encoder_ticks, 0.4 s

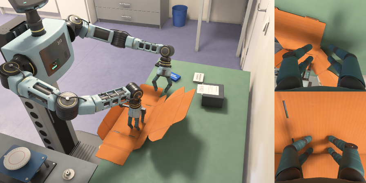R joints 70 9 -87 62 73 -81 -36, 528 -27 818, 0 0 -100, 1 100 0, 40, tips 19 -28 131, 19 28 131, -19 28 131, -19 -28 131. L joints 54 32 -43 53 79 -87 -160, 578 237 850, -2 -47 -88, 98 17 -12, 40, tips 19 28 131, 19 -28 131, -19 -28 131, -19 28 131. Torso joints 699. Base. Camera 896 -790 1770, -31 69 -65, 93 36 -7
2847,2153,1057,2752,2879,1131,1640,40,19,-28,131,19,28,131,-19,28,131,-19,-28,131,2664,2408,1556,2652,2947,1053,223,40,19,28,131,19,-28,131,-19,-28,131,-19,28,131,699,0,0,2048

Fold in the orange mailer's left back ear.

2840,2150,1052,2745,2874,1141,1638,44,19,-30,132,19,32,131,-19,32,132,-19,-32,132,2681,2344,1538,2603,2911,1084,223,39,19,27,131,19,-27,131,-19,-27,131,-19,28,131,698,0,0,2048
